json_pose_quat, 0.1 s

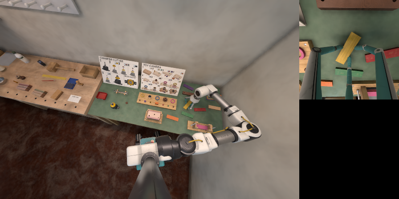R 384 -472 874, 0 0 -100, -79 -62 0, 42, tips 0 -30 199, 21 14 199, -22 14 199. Base. Head -8 66. Camera 63 -20 1862, 41 -5 -91, -13 -99 -1
{"arm": {"position": [0.384, -0.472, 0.874], "rotation": [0.001, -0.899, 0.438, 0.000], "gripper": 0.042, "thumb": [0.000, -0.030, 0.199], "index": [0.021, 0.014, 0.199], "middle": [-0.022, 0.014, 0.199]}, "base": [0.000, 0.000, 0.000], "head": [-0.134, 1.145]}

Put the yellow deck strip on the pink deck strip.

{"arm": {"position": [0.383, -0.472, 0.914], "gripper": 0.027, "thumb": [0.000, -0.021, 0.198], "index": [0.018, 0.007, 0.198], "middle": [-0.019, 0.009, 0.197]}}
